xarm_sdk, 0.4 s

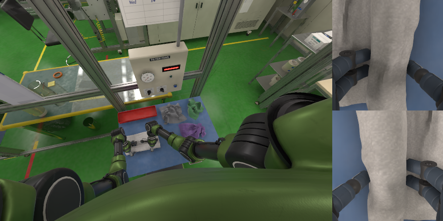R 309 71 828, -7 23 -97, 100 0 -7, 42, tips 0 -30 145, 12 29 146, -12 29 147. L 311 209 827, -7 -23 -97, -100 0 7, 40, tips 0 29 145, 12 -28 146, -12 -28 146. Base. Camera 95 -14 1823, 45 -11 -88, -23 -97 0
right.set_servo_cartesian([309.2, 71.2, 827.6, -175.7, -13.2, 89.0])
right.set_gripper_position(282)
right.move_thumb(0.0, -29.7, 145.0)
right.move_index(11.5, 29.4, 146.4)
right.move_middle(-11.5, 29.0, 146.6)
left.set_servo_cartesian([311.5, 209.2, 827.2, 176.0, -13.1, -89.3])
left.set_gripper_position(271)
left.move_thumb(0.0, 29.2, 145.1)
left.move_index(11.5, -28.2, 146.2)
left.move_middle(-11.5, -28.0, 146.4)
base.move(0.0, 0.0, 0.0)

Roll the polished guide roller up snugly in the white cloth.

right.set_servo_cartesian([308.1, 71.3, 856.9, -179.2, -12.9, 89.8])
right.set_gripper_position(395)
right.move_thumb(0.0, -38.2, 145.0)
right.move_index(11.5, 37.3, 146.3)
right.move_middle(-11.5, 36.9, 146.6)
left.set_servo_cartesian([311.6, 209.4, 827.2, 176.0, -13.0, -89.2])
left.set_gripper_position(170)
left.move_thumb(0.0, 19.8, 142.8)
left.move_index(11.5, -20.8, 144.5)
left.move_middle(-11.5, -20.4, 144.7)
base.move(0.1, 0.0, 0.0)
